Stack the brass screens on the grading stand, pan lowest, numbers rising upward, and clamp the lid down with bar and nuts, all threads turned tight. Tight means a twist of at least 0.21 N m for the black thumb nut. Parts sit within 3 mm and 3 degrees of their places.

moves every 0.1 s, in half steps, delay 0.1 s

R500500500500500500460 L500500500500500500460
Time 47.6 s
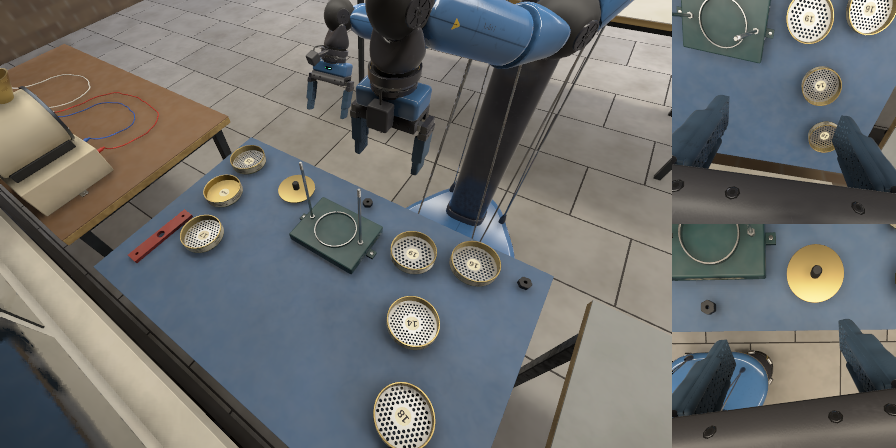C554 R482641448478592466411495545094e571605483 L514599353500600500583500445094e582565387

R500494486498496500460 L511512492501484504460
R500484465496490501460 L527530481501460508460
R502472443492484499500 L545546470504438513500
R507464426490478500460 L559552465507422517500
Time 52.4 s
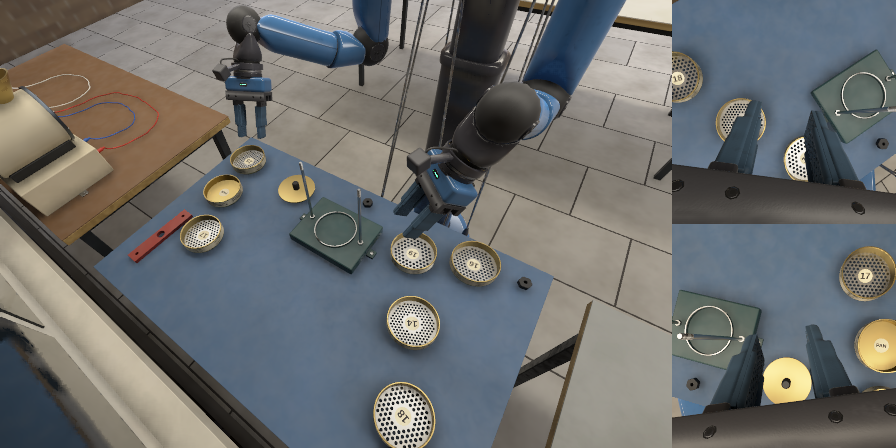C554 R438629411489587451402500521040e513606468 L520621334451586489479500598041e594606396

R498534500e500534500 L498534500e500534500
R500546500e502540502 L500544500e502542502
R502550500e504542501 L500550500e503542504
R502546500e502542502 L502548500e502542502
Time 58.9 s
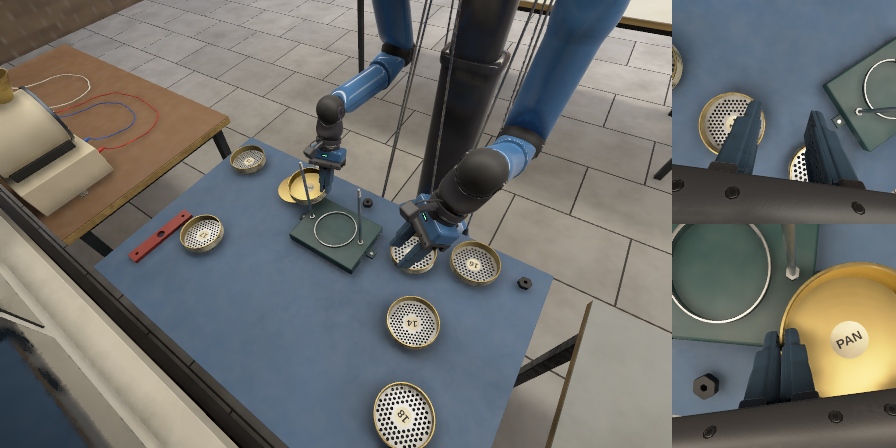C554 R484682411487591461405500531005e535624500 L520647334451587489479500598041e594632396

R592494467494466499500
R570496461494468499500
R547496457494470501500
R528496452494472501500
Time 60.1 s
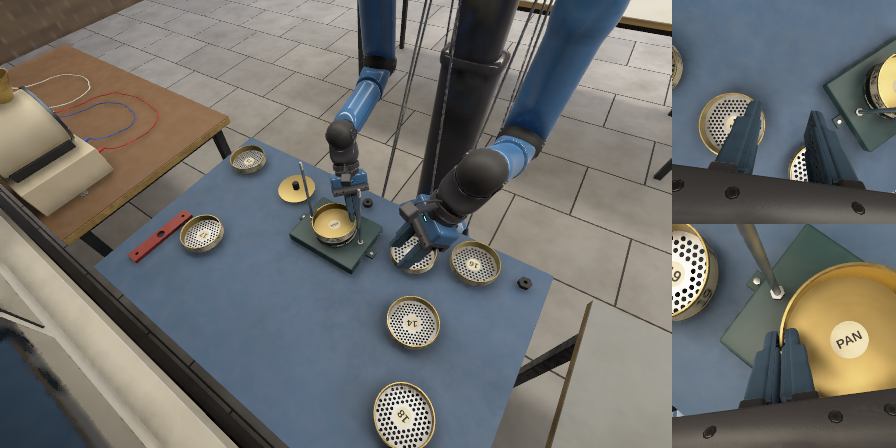C554 R498685386510587451402500480005e522630489 L520648334451587489479500598041e594632396

R500498500
R500500498
R502506498
R502514500
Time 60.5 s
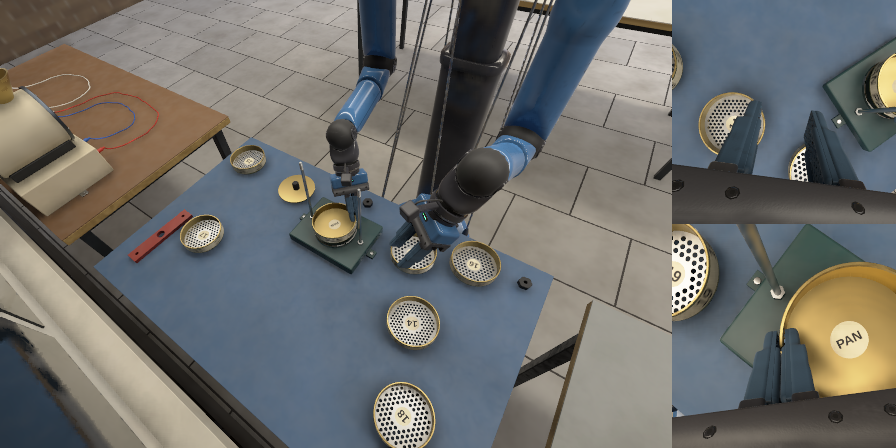C554 R498685386510587451402500480005e522630489 L520648334451587489479500598041e594632396

R502514500
R500512502
R500508500500500502500
R500506500500500500519
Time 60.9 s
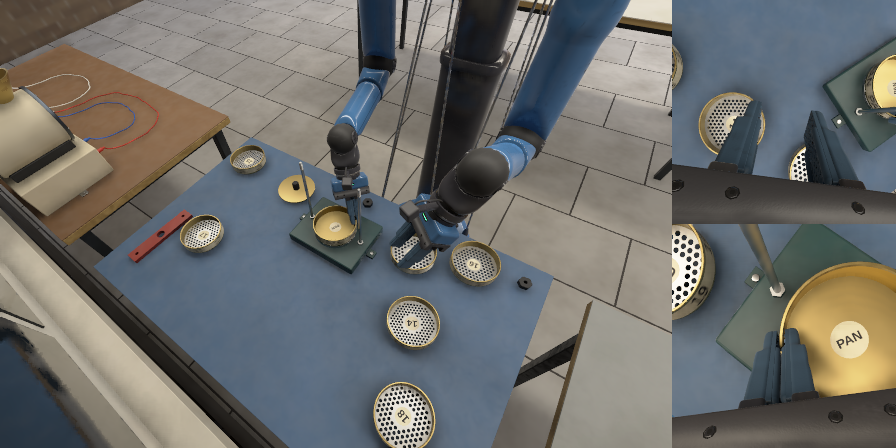C554 R499688386510587451402500480005e522630489 L520647334451587489479500598041e594632396

R500502500500500500500
R500500500
hold
hold
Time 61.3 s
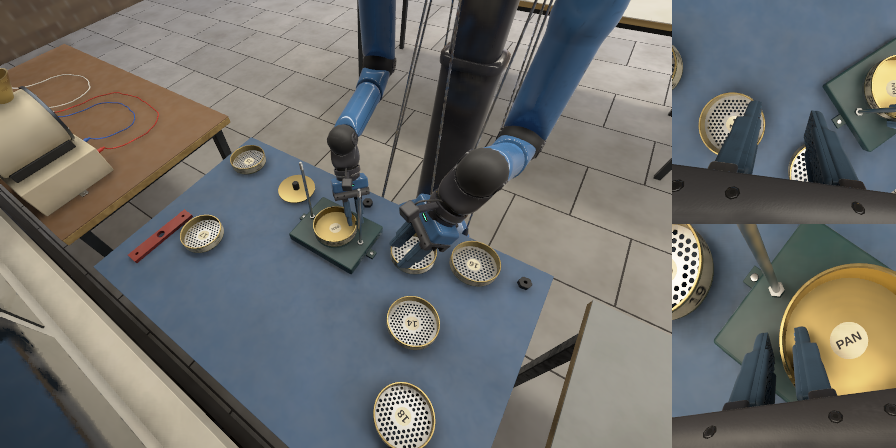C554 R499689386510587451402500480024e522630489 L520648334451587489479500598041e594632396

hold
hold
L500500500
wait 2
R498472502 L503532495500494500488
R495444505500502500500 L505566491500490500500
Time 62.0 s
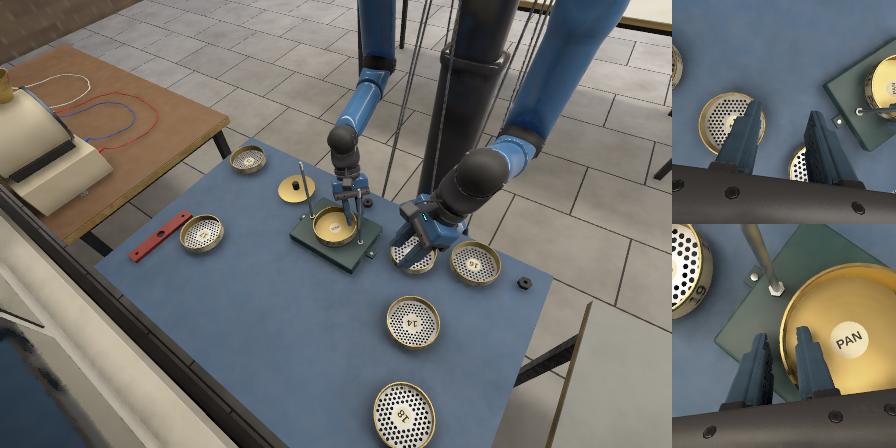C554 R499688386510587451402500480024e522630489 L520648334451586489479500598041e594632396

R480442514500508500500 L508590488500486500500
R462454525500516500500 L510602488500482500500
R436466540500524500500 L510608486498482500500
R416478553502532500500 L508604486498484500500
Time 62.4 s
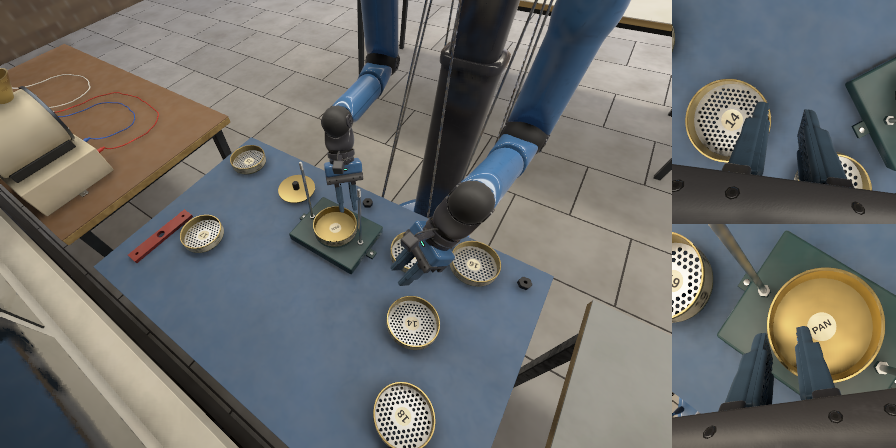C554 R490676392504587450400500492024e526629491 L522672331453587483466500594029e599633402

R405486558502536500500 L508586488500486500500
R400490554500538502500 L505562493500488500500
R396500545502538502500 L503532495
R393510535502538502500 L502510498
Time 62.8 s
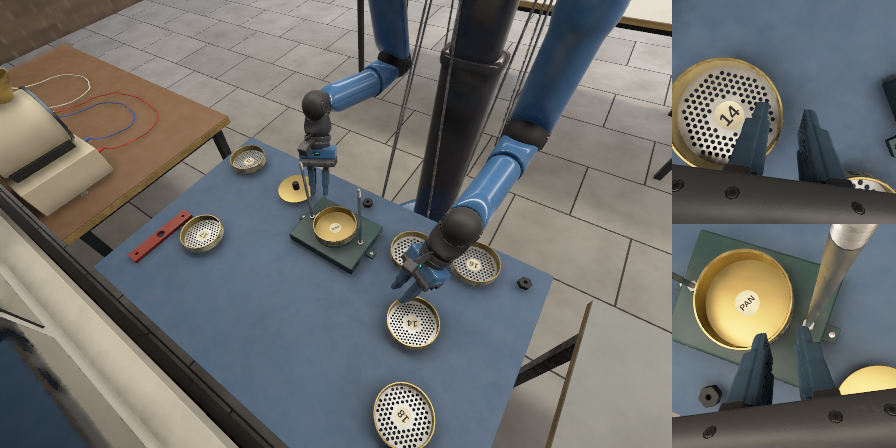C554 R472674402492587451401500516024e533628488 L523686329455587480459499591029e600633403

R389520526502538502500
R388528522500538500500 L498500500
R390532522500538500500
R396530522500536502500
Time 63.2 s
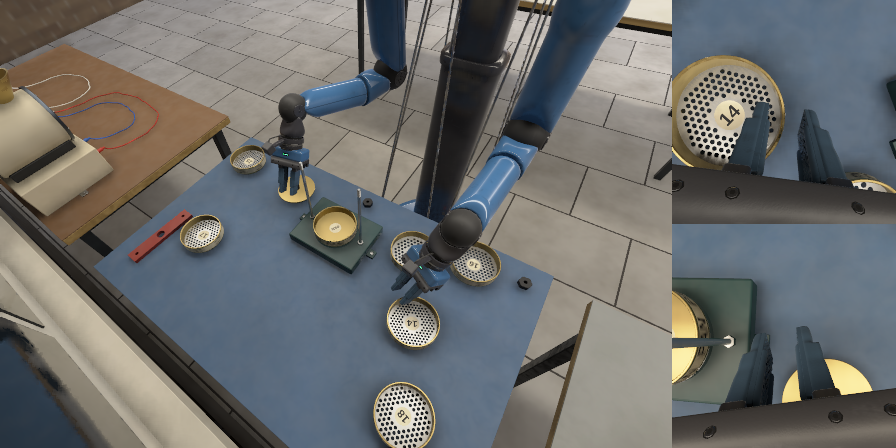C554 R445679409478587456411501546024e526631475 L523686329455587480459500591029e600633403

R414524519500530502500
R438518515500522502500
R465510508500512502500
R488502502500504502500
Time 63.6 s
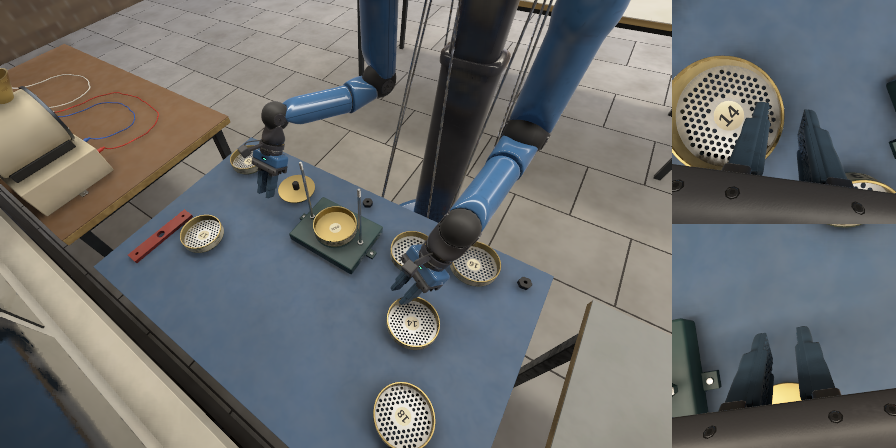C554 R431683412471587460420501560024e520632471 L523686329455587480459500591029e600633403

hold
hold
L502512500
L500528500
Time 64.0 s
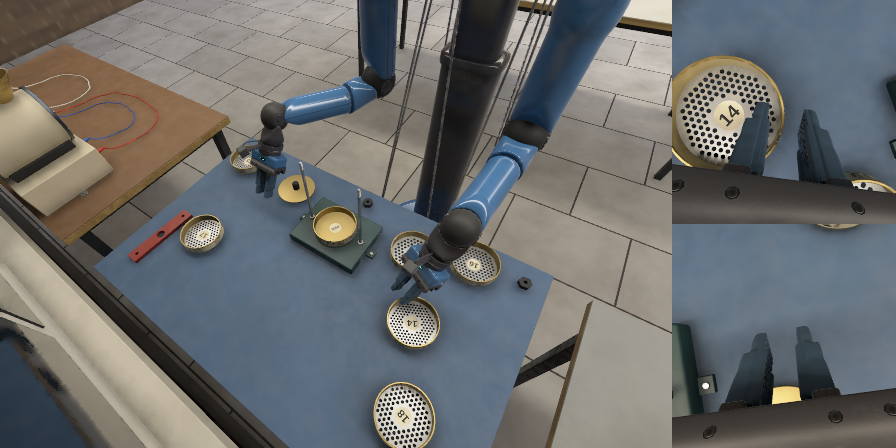C554 R431683412470587460420500560024e520632471 L523686329454587480459500591029e600633403

L500536500500498500500
L500536500
L500530500
L500522500
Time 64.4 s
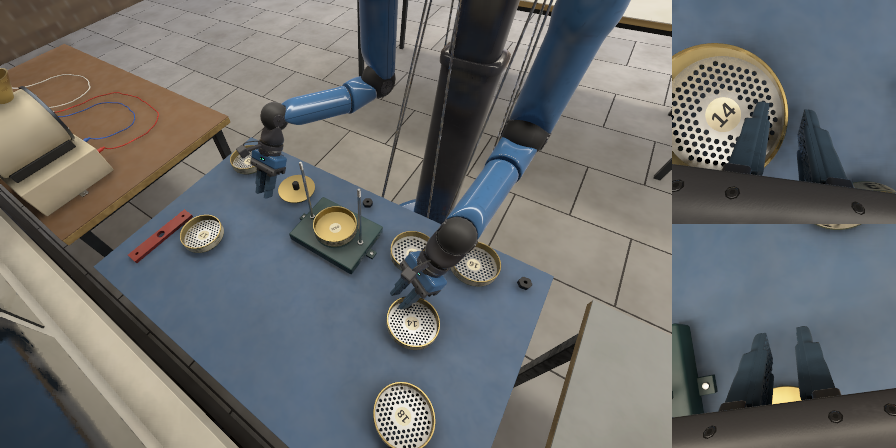C554 R431683412470587460420500560024e520632471 L523695329455587479458500591029e599633403

hold
L502502502
hold
L500500500500500500472
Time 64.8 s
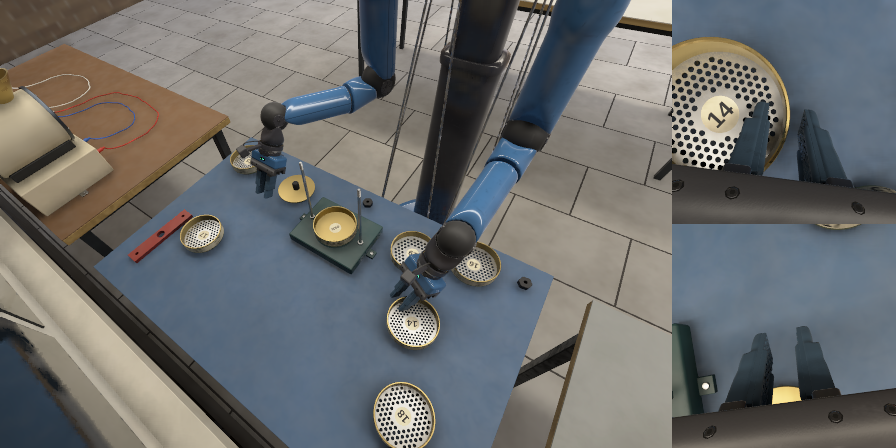C554 R431683412470587460420500560024e520632471 L523696329455587479458500591029e599633403

hold
hold
hold
hold
hold
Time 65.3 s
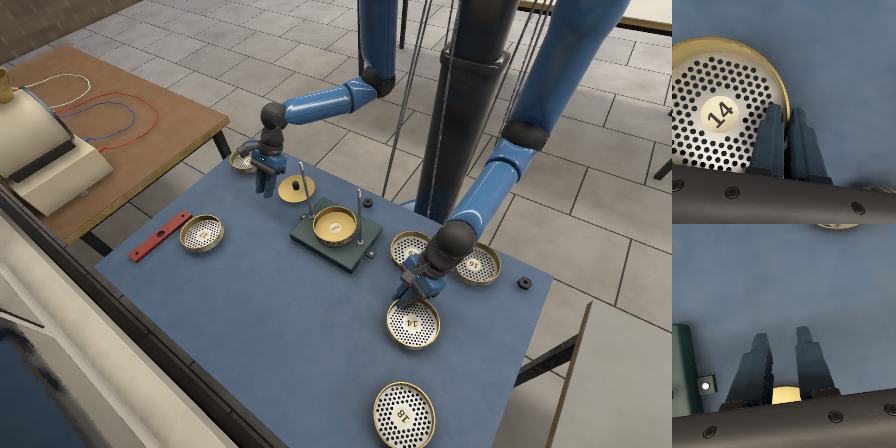C554 R431683412470587460420500560024e520632471 L523696329455587479458500591006e599633403

hold
hold
L501488504
L501466508498502500500
L500452524498506500500
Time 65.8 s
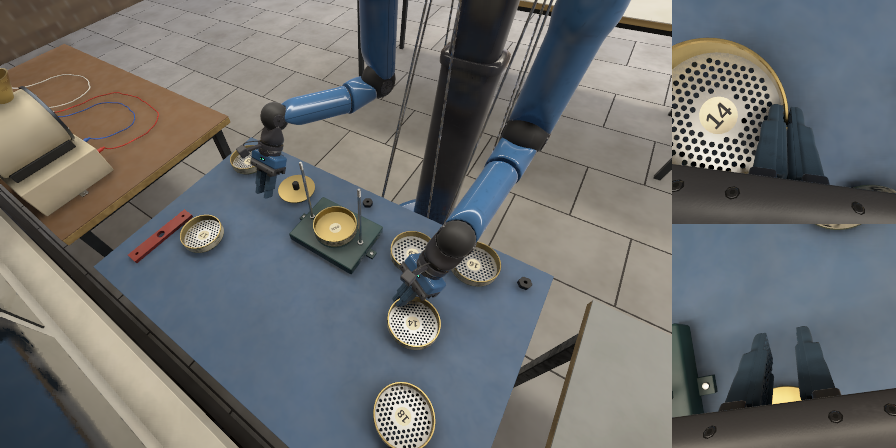C554 R431683412470587460420500560024e520632471 L523695330455587479458500591005e600633404

R500500502 L499452551500510500500
L498460580500514498500
L497470598500518498500
L499478608500522500500
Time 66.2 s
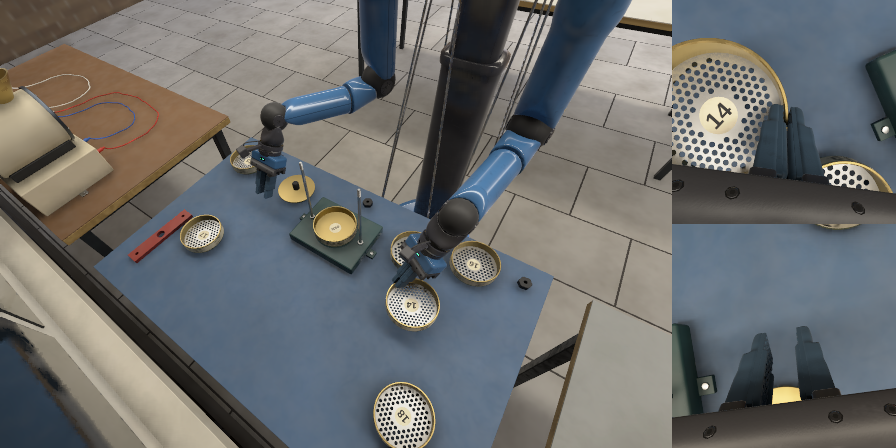C554 R431684412470587460420500560024e520632471 L523686340454587482464500593005e605633409

L501484611500522500500
L501486611502522500500
L501486611502524500500
L497486610500526500500
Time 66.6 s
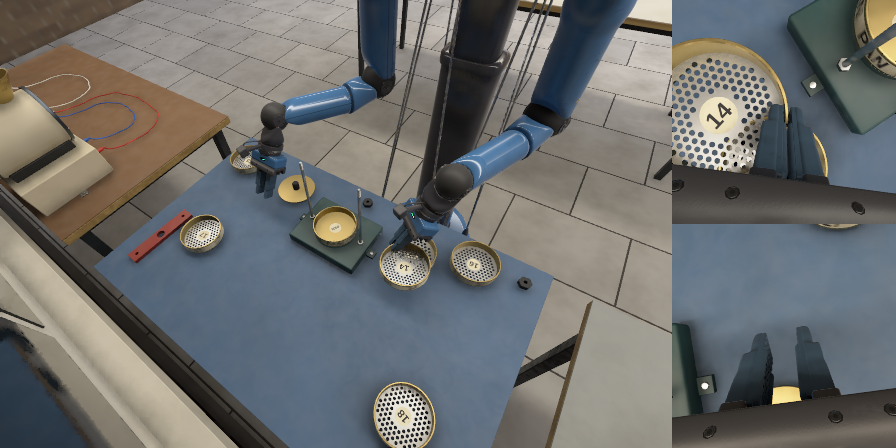C554 R431684412470587460420500560024e520632471 L523682364452587490480501598005e617631416

L493486611500526500500
L485484610502526500500
L473486608502526500500
L454486596500526502500
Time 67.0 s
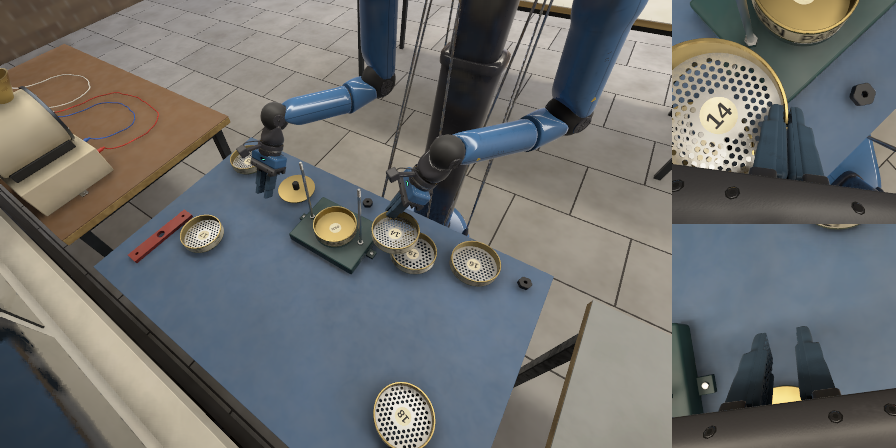C554 R431683412470587460420500560024e520632471 L522679388452588499499501600005e626629413

L435486579500528502500
R500500500 L422488552500526502500
L415488525500524502500
L412488495500522502500
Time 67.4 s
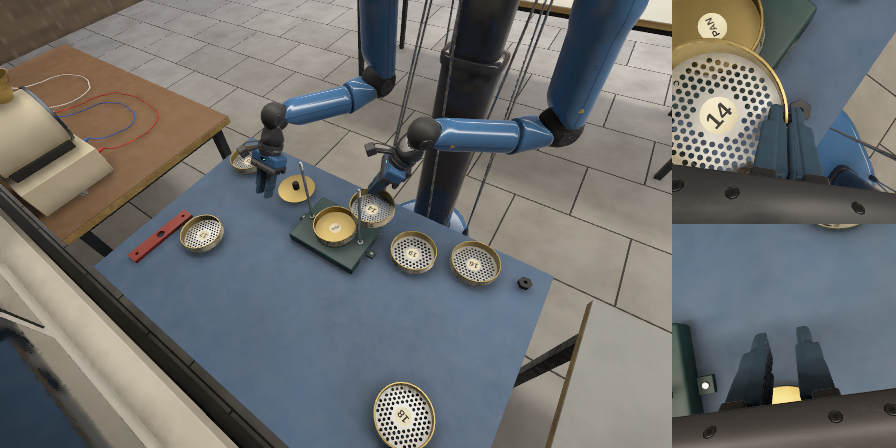C554 R431683412470587460420500560024e520632471 L509676405452587508518501598005e617631406

L413492469500520502500
L430502460500516500500
L455516465500510500500
L478518480
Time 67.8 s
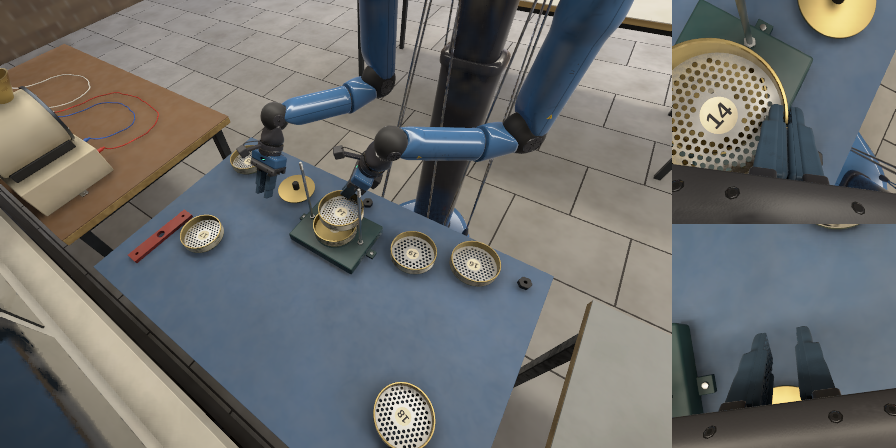C554 R431684412470587460420500560024e520632471 L491676401453587517533499594005e597633404

L493508493
hold
hold
hold
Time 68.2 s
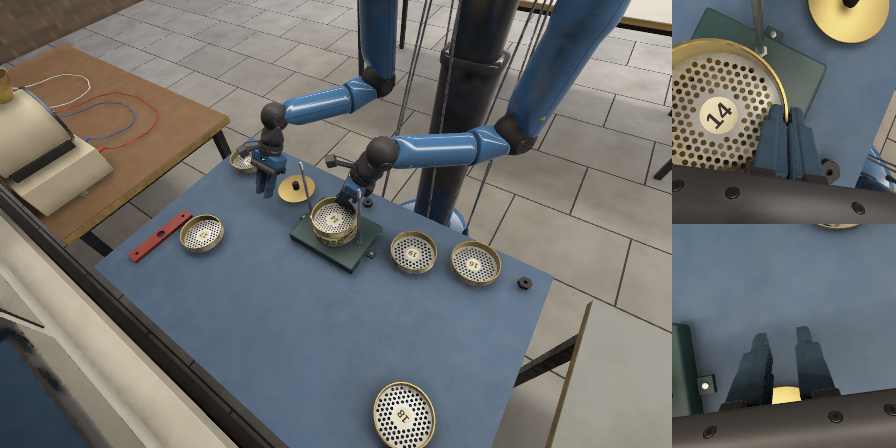C554 R431683412470587460420500560024e520632471 L488678399454587518535500594005e594632404

L500506498498500500500
L498512498
L500514500
L500510502
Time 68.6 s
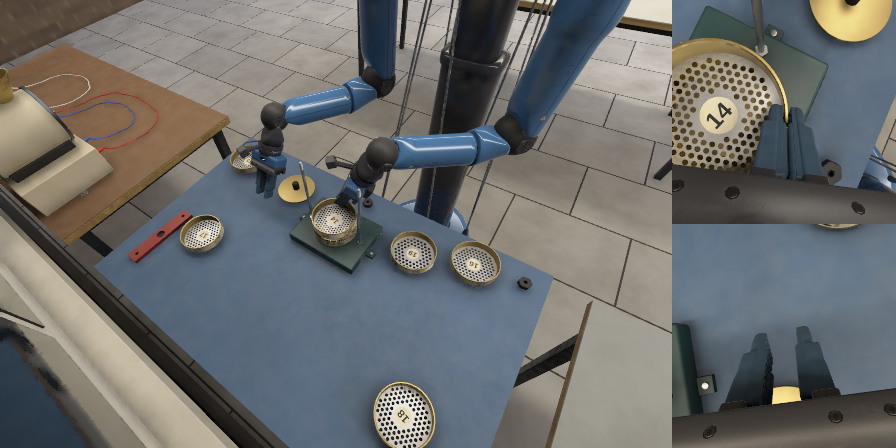C554 R431684412470587460420500560024e520632471 L488680398454587517535500594005e594632404

L500508500
L500506500500500500519
hold
hold
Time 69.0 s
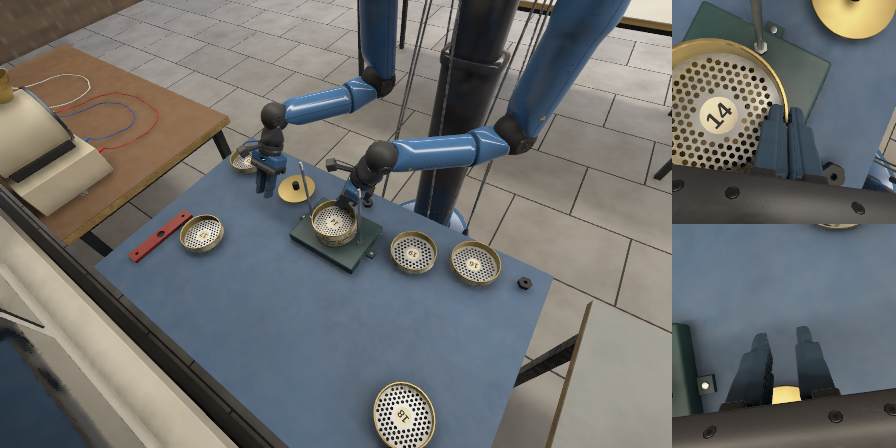C554 R431684412470587460420500560024e520632471 L488682399454587517535500594005e593632404

hold
hold
hold
hold
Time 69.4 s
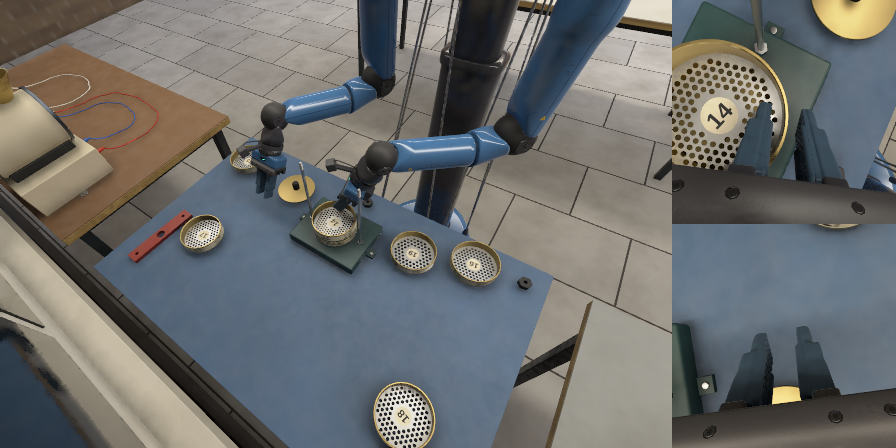C554 R431684412470587460420500560024e520632471 L488682399454587517535500594024e593632404

hold
R488502524500508500500 L502474500
R475502553502518500504 L504450499
R465504575502526498500 L515450493500496500500
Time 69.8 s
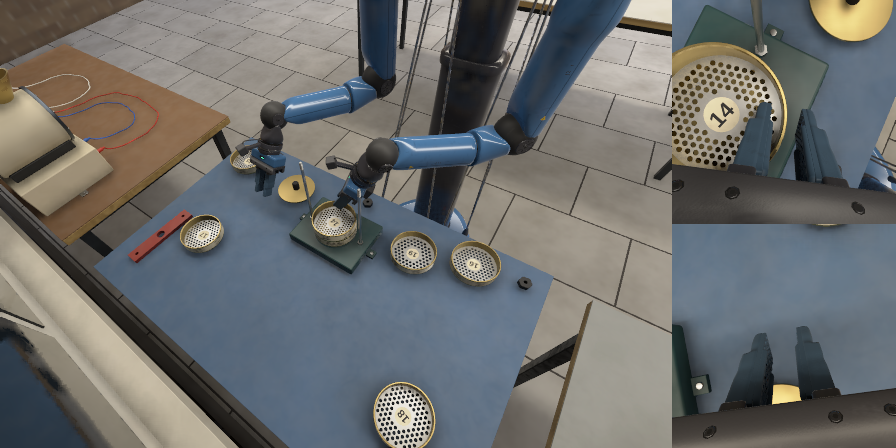C554 R429684416468587462423500564024e520632471 L488678398453587517535500594024e594632404

R458506587502530498500 L528466487500492500500
R455506591502532498500 L549488477500488500500
R456504593504532497500 L569508467500484500500
R455504591504532499500 L582518461500480502500
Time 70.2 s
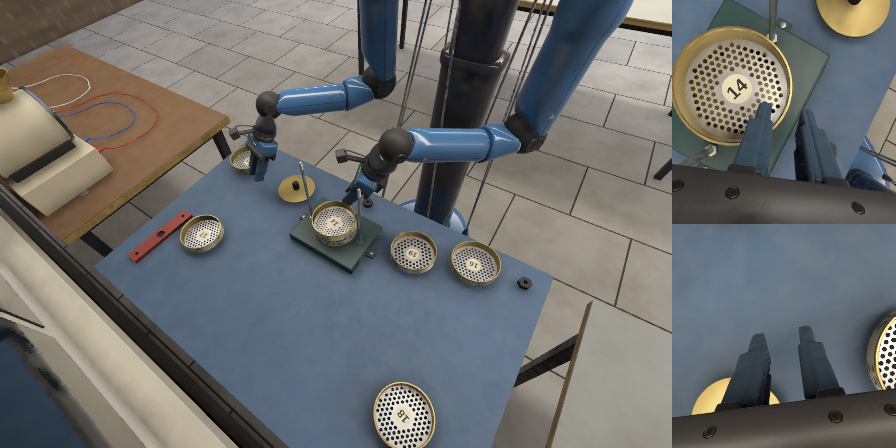C554 R420685435463588470439501579028e520632470 L496673394452587514528500596024e599633405

R457504587504530499500 L588520460500478502500
R466504571502524498500 L590524460500476500500
R475502553502518498500 L590526460500476500500
R486502527502510500500 L588528460500478500500
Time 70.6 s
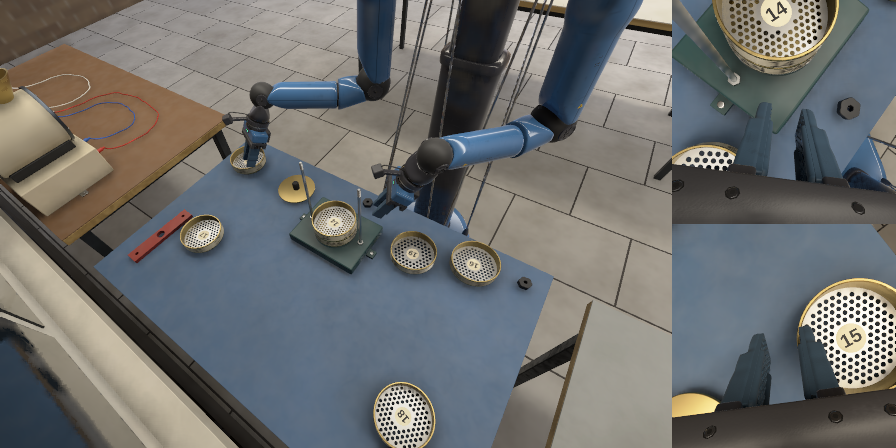C554 R412686452459589479456501590028e516633468 L516677385450586506511500599024e617631411

R495500507 L584528459498478500500
R500498500 L569524467498482498500
L551516477500488498500
L526508487500492500500
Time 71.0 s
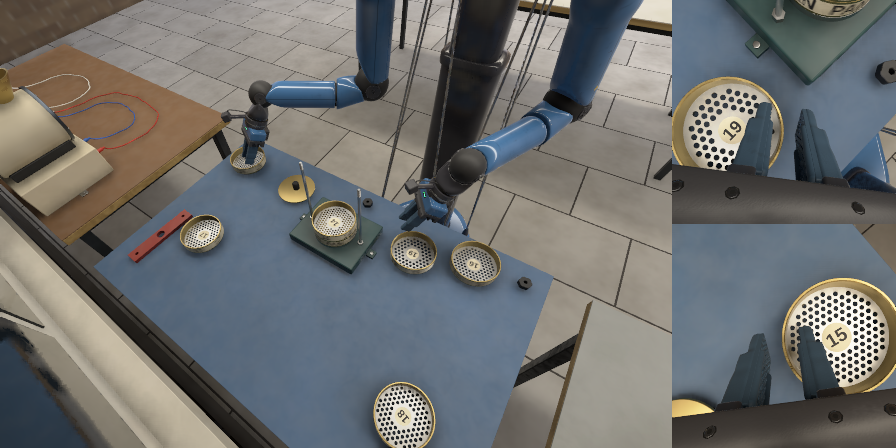C554 R411686454458589481458500591028e515633468 L532683378450586499497500600024e628627422

hold
hold
L500500498
hold
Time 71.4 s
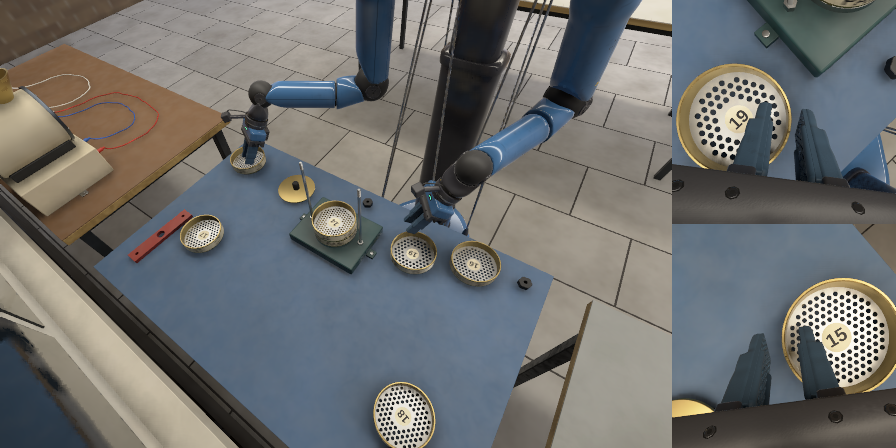C554 R411686454458589481458500591028e515633468 L534683377450586497494500600024e629626425

R500502500
R502514498
R502528498
R502538498
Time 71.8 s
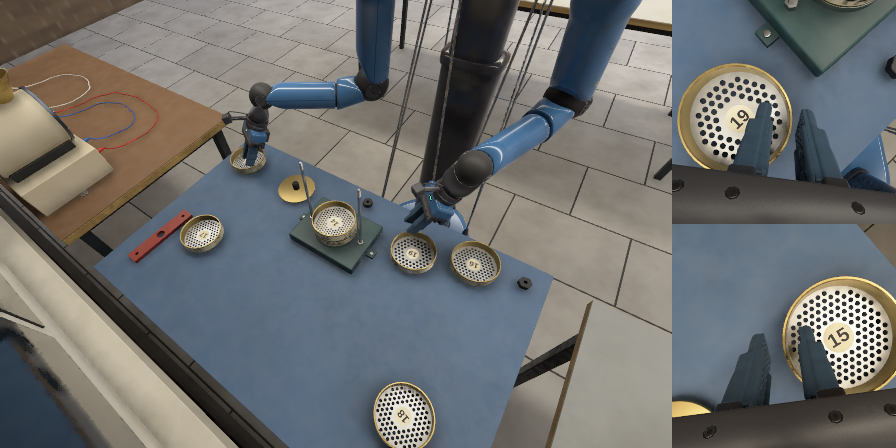C554 R411688454458589481458500591028e515633468 L535683377450586497494500600024e629626425

R500540498
R500532500
R500520500
R500510500
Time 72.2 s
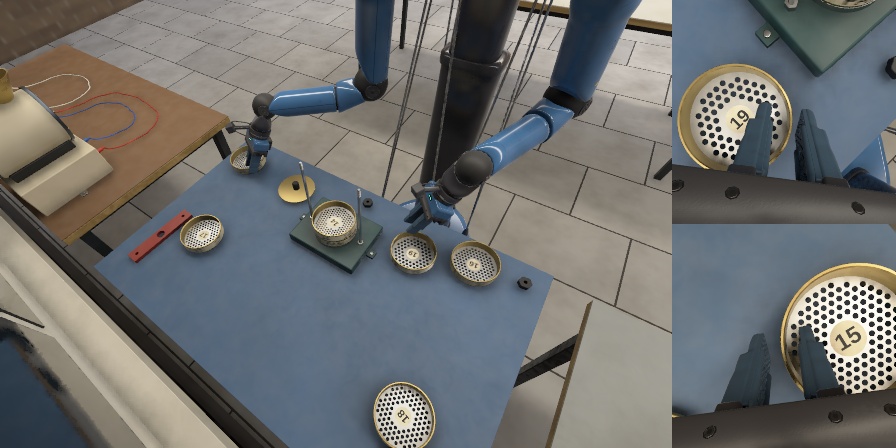C554 R411696454458589481458500591028e514633468 L534683377450586497494500600024e629626425

hold
hold
R500498500500500500472
hold
hold
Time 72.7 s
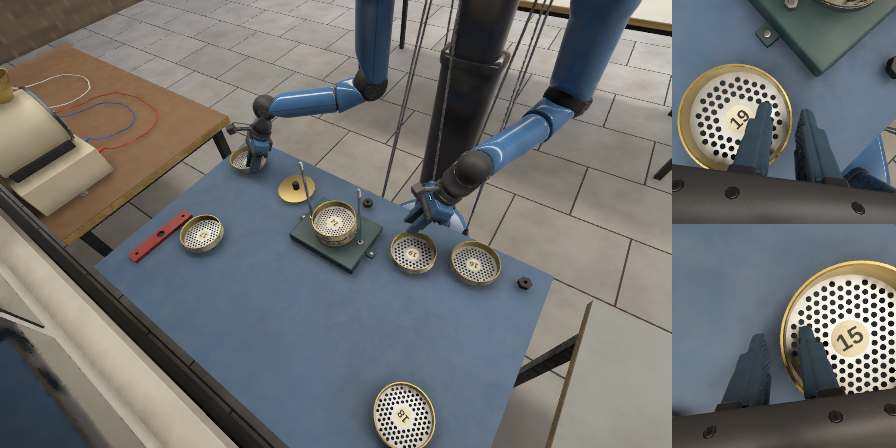C554 R411697454458589481458500591028e514633468 L534683377450586497494500600024e629626425

hold
hold
hold
R502496500
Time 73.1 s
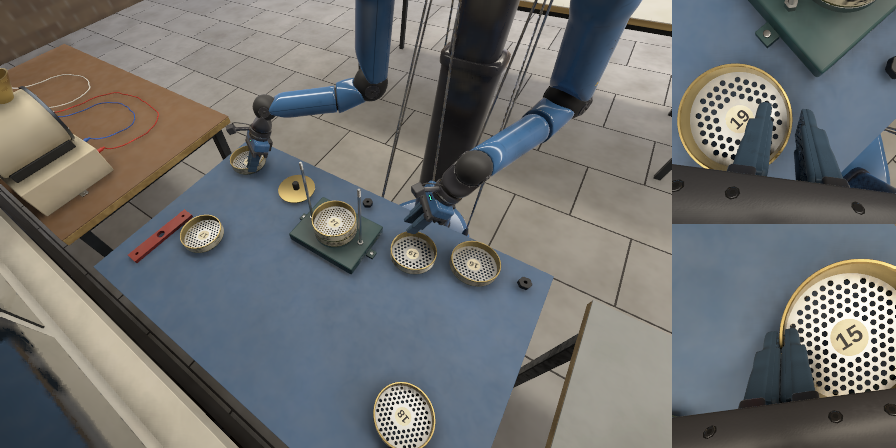C554 R411697454458589481458500591005e514633468 L534683377450586497494500600024e629626425

R504480497
R506460491502498498500
R523450471503494495500
R542450452503490493500
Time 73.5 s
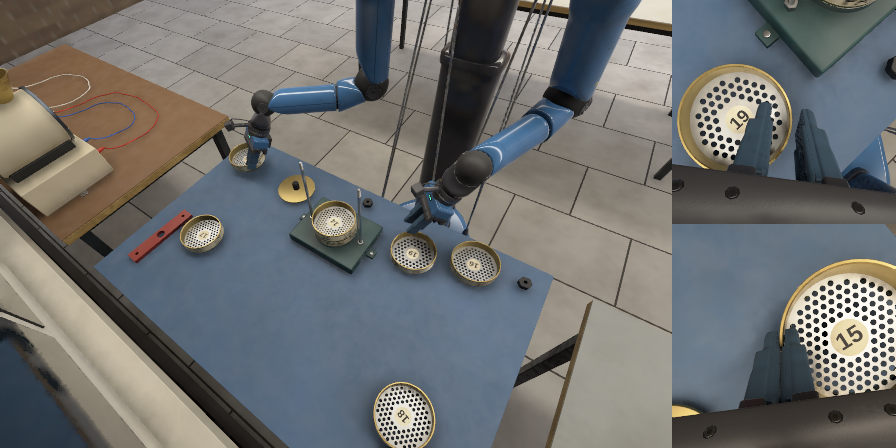C554 R412691452460590481457500590005e515633468 L534683377450586497494500600024e629626425

R558460439505484491500
R569466431505480491500
R577472428505478491500
R579476429505476491500
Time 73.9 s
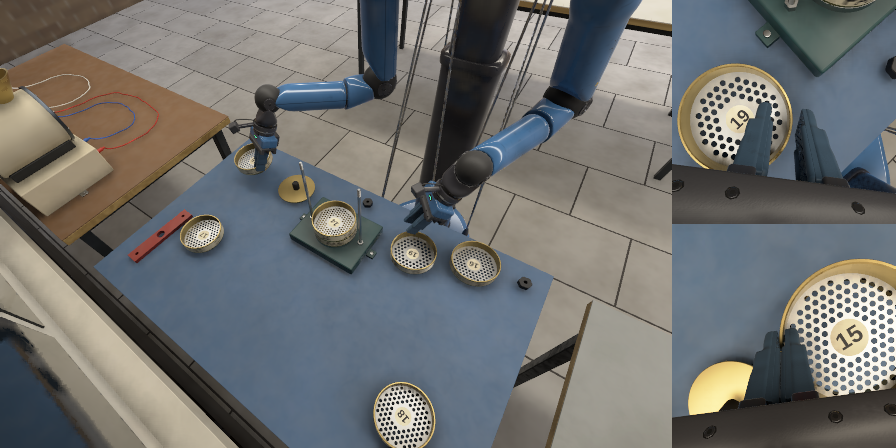C554 R425683438468593480447500585005e521632469 L534683376450586497494500600024e629626425

R584478436505474493500
R588478444505472495500
R593478449503470495500
R598478456502468498500
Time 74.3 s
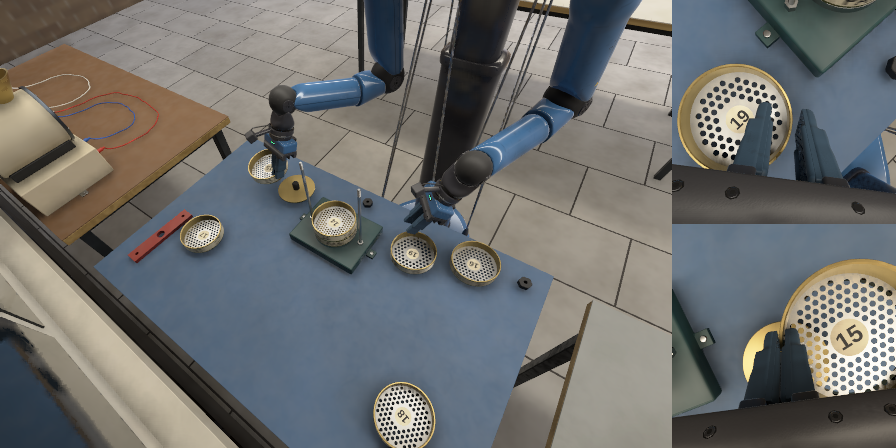C554 R444678425476595478431499573005e527631474 L534683377450586497494500600024e629626425

R601480462500466498500
R602482468498464500500
R599484472496464501500
R599484476496464501500
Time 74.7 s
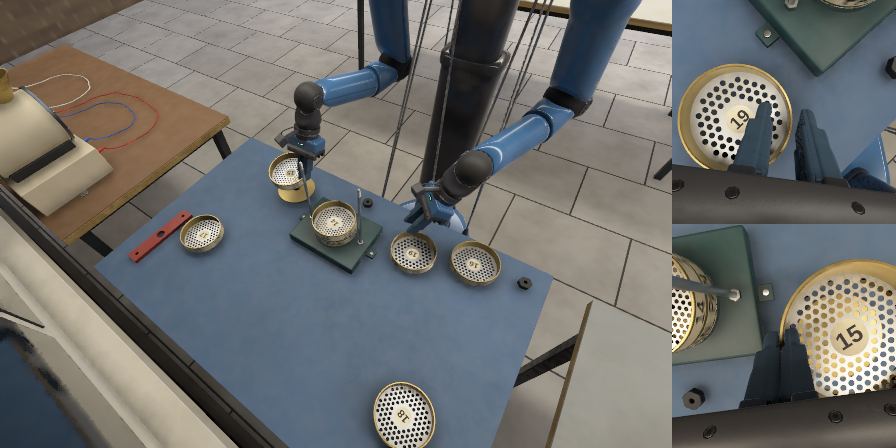C554 R465674416483595473415499553005e533629485 L534683376450586497494500600024e629626425

R597486477496464501500
R595488475496462501500
R588490472494462501500
R580490470494464501500
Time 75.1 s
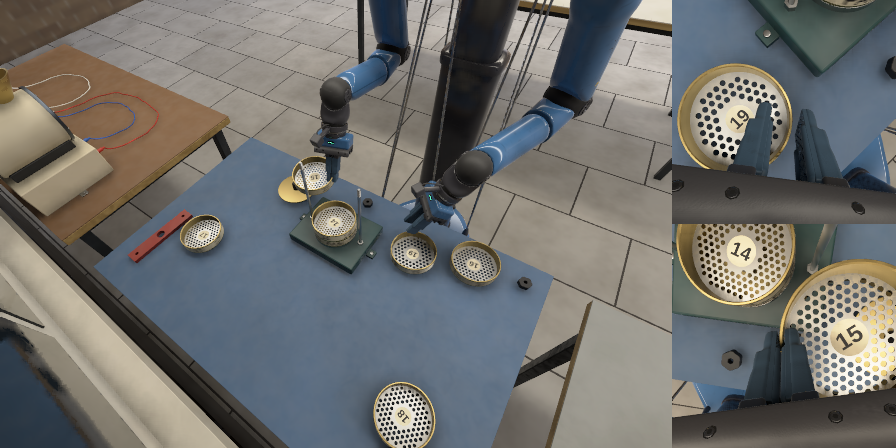C554 R486671411490594466404500527005e533625498 L534683377450586497494500600024e629626425

R567492466494468499500
R550492463492470499500
R533494458492472499500
R520494452494474501500 L500500500
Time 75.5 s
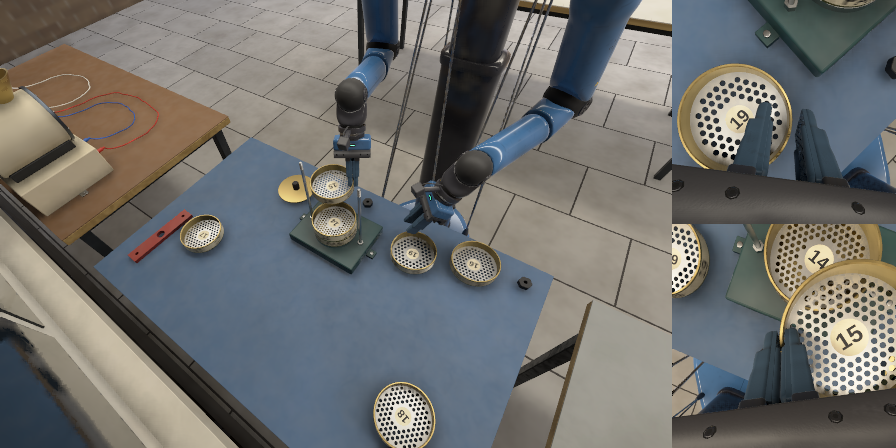C554 R499669403499592460400500504005e526625502 L534683377450586497494500600024e629626425

R505496438494474501500
R496500430492472499500
R490512441494478499500
R487520460496488501500
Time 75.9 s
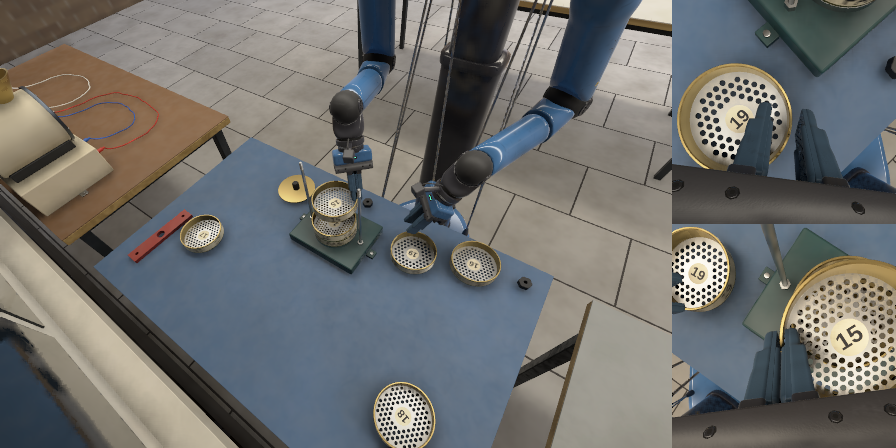C554 R500669390508590456401500484005e522629491 L534683377450586497494500600024e629626425

R493514481
R497502496498498500500
R500498502
hold
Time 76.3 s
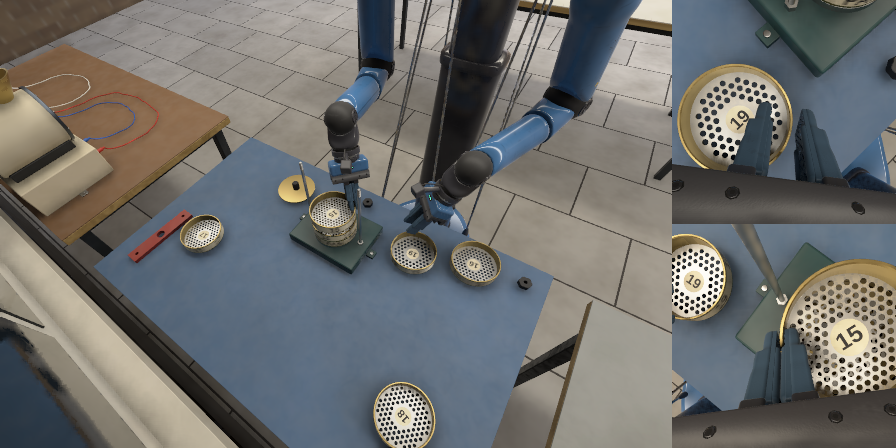C554 R498672386510589456402500480005e521631486 L534683377450586497494500600024e629626425

R500500502
R500506502
R503512504
R503514504
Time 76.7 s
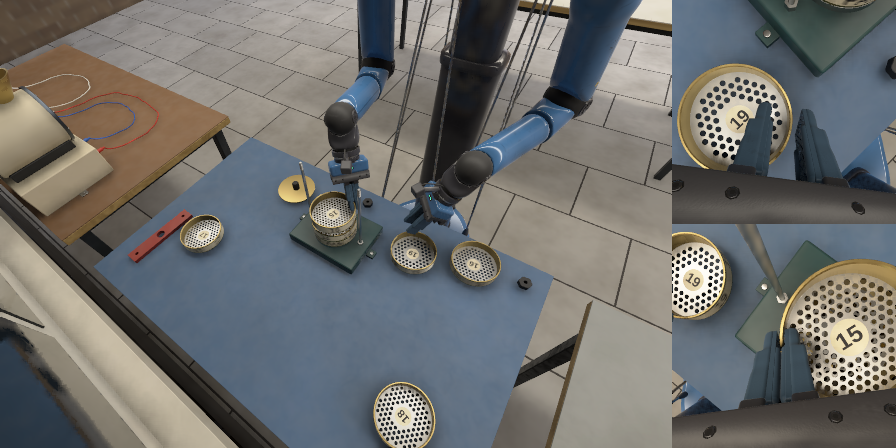C554 R499673386510589456402500480005e521630487 L534683376450586497494500600024e629626425

R500512502
R500508500
R500506500500500500519
hold
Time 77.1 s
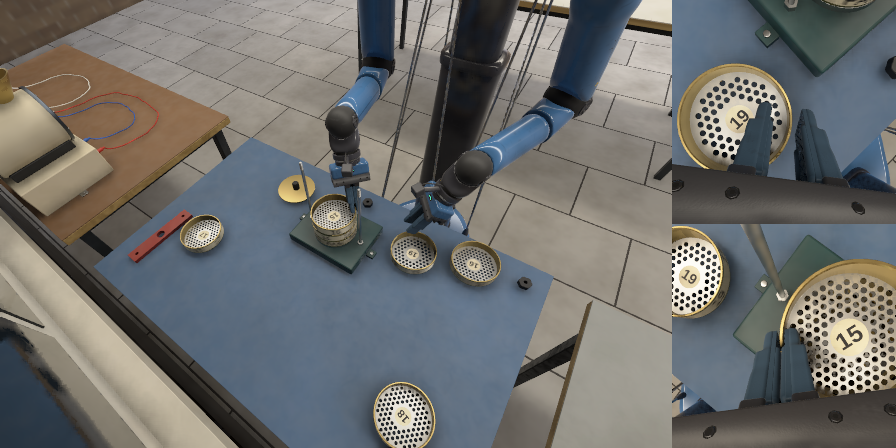C554 R499676387510589455402500480005e521630487 L534683377450586497494500600024e629626425

hold
hold
hold
hold
